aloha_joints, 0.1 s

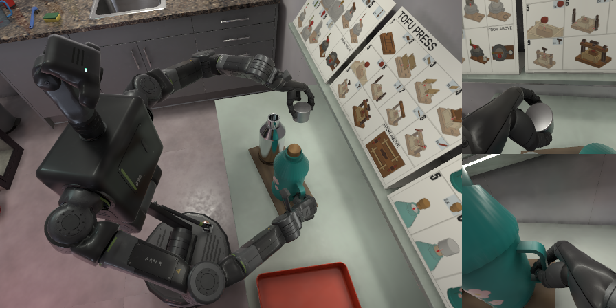R joints 63 11 -89 57 -78 21 -160, 550 120 897, -24 66 -71, 94 35 0, 0, tips 15 49 122, 24 47 125, 6 51 125, -10 43 56, -22 42 51. L joints 47 63 -32 112 46 -79 87, 526 350 1120, 34 -37 -86, -73 -69 0, 54, tips 16 -12 124, 24 -80 125, 6 -82 125, -10 -43 56, -22 -42 51. Torso joints 385. Base. Camera 445 -368 1849, -15 56 -82, 98 17 -7
[0.818, 1.104, -0.567, 1.954, 0.810, -1.375, 1.526, 0.57, 0.016, -0.012, 0.124, 0.024, -0.080, 0.125, 0.006, -0.082, 0.125, -0.010, -0.043, 0.056, -0.022, -0.042, 0.051, 1.107, 0.185, -1.553, 1.003, -1.361, 0.370, -2.790, 0.00, 0.015, 0.049, 0.122, 0.024, 0.047, 0.125, 0.006, 0.051, 0.125, -0.010, 0.043, 0.056, -0.022, 0.042, 0.051, 0.385, 0.000, 0.000, 0.000]

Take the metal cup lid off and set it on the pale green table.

[0.652, 1.212, -0.536, 1.952, 0.776, -1.236, 1.600, 0.41, 0.017, -0.040, 0.119, 0.023, -0.066, 0.123, 0.006, -0.068, 0.122, -0.010, -0.042, 0.056, -0.022, -0.042, 0.050, 1.107, 0.185, -1.552, 1.002, -1.360, 0.371, -2.792, 0.00, 0.018, 0.065, 0.114, 0.020, 0.037, 0.121, 0.005, 0.039, 0.119, -0.011, 0.044, 0.055, -0.021, 0.041, 0.051, 0.385, 0.000, 0.000, 0.000]
